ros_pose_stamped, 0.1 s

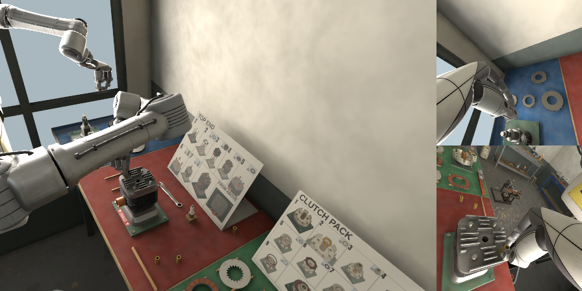R 428 46 1047, 0 -1 -100, -64 -77 1, 1, tips 17 38 134, 17 62 136, 7 49 68, -11 47 60. L 504 439 1169, 0 0 -100, -87 -50 0, 0, tips 19 -45 122, 20 -58 123, 7 -47 74, -11 -45 65. Base. Camera 155 -748 1757, 53 62 -58, 80 -59 11
right_pose: {position: {x: 0.4278, y: 0.0461, z: 1.0465}, orientation: {x: 0.940, y: -0.342, z: 0.002, w: 0.005}}
right_gripper: {position: 0.0010}
right_thumb: {thumb_x: 0.0165, thumb_y: 0.0381, thumb_z: 0.1338}
right_index: {index_x: 0.0171, index_y: 0.0618, index_z: 0.1358}
right_middle: {middle_x: 0.0072, middle_y: 0.0487, middle_z: 0.0676}
right_ring: {ring_x: -0.0109, ring_y: 0.0470, ring_z: 0.0601}
left_pose: {position: {x: 0.5039, y: 0.4390, z: 1.1692}, orientation: {x: 0.866, y: -0.499, z: 0.002, w: 0.000}}
left_gripper: {position: 0.0000}
left_thumb: {thumb_x: 0.0187, thumb_y: -0.0445, thumb_z: 0.1217}
left_index: {index_x: 0.0195, index_y: -0.0576, index_z: 0.1234}
left_middle: {middle_x: 0.0067, middle_y: -0.0472, middle_z: 0.0737}
left_ring: {ring_x: -0.0106, ring_y: -0.0445, ring_z: 0.0652}
base: {forward: 0.0000, left: 0.0000, turn_left: 0.000}

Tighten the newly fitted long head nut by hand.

right_pose: {position: {x: 0.4284, y: 0.0457, z: 1.0460}, orientation: {x: 0.832, y: -0.555, z: 0.000, w: 0.002}}
right_gripper: {position: 0.0004}
right_thumb: {thumb_x: 0.0179, thumb_y: 0.0538, thumb_z: 0.1281}
right_index: {index_x: 0.0203, index_y: 0.0454, index_z: 0.1291}
right_middle: {middle_x: 0.0072, middle_y: 0.0486, middle_z: 0.0677}
right_ring: {ring_x: -0.0109, ring_y: 0.0465, ring_z: 0.0604}
left_pose: {position: {x: 0.5038, y: 0.4391, z: 1.1692}, orientation: {x: 0.866, y: -0.499, z: 0.002, w: 0.000}}
left_thumb: {thumb_x: 0.0188, thumb_y: -0.0461, thumb_z: 0.1209}
left_index: {index_x: 0.0204, index_y: -0.0556, index_z: 0.1221}
left_middle: {middle_x: 0.0066, middle_y: -0.0473, middle_z: 0.0737}
left_ring: {ring_x: -0.0105, ring_y: -0.0447, ring_z: 0.0659}
base: {forward: 0.0001, left: 0.0000, turn_left: 0.000}
